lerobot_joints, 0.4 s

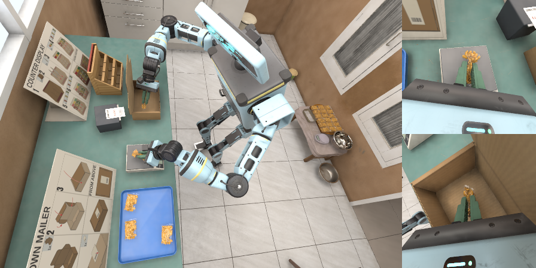R joints 105 56 -85 114 -103 52 4, 532 -173 50, 34 46 -82, 81 -58 1, 8. L joints 90 40 -63 99 -125 57 20, 644 139 66, 58 -41 -70, -58 -82 0, 11. Torso joints 378. Base. Camera 674 515 987, -34 -37 -87, -90 40 18
{"right_j1.pos": 105.3, "right_j2.pos": 56.3, "right_j3.pos": -85.3, "right_j4.pos": 114.1, "right_j5.pos": -102.6, "right_j6.pos": 52.2, "right_j7.pos": 4.2, "right_grip.pos": 7, "left_j1.pos": 90.2, "left_j2.pos": 40.3, "left_j3.pos": -63.2, "left_j4.pos": 99.2, "left_j5.pos": -124.7, "left_j6.pos": 56.6, "left_j7.pos": 19.8, "left_grip.pos": 10, "t1.pos": 378.4, "forward.pos": 0.0, "left.pos": 0.0, "turn_left.pos": 0.0}

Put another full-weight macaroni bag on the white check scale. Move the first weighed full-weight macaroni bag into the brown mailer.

{"right_j1.pos": 102.9, "right_j2.pos": 54.5, "right_j3.pos": -86.1, "right_j4.pos": 112.1, "right_j5.pos": -105.5, "right_j6.pos": 50.2, "right_j7.pos": 4.7, "right_grip.pos": 7, "left_j1.pos": 89.7, "left_j2.pos": 40.3, "left_j3.pos": -63.3, "left_j4.pos": 99.0, "left_j5.pos": -125.0, "left_j6.pos": 56.1, "left_j7.pos": 19.8, "left_grip.pos": 9, "t1.pos": 378.5, "forward.pos": -0.1, "left.pos": 0.2, "turn_left.pos": 0.0}
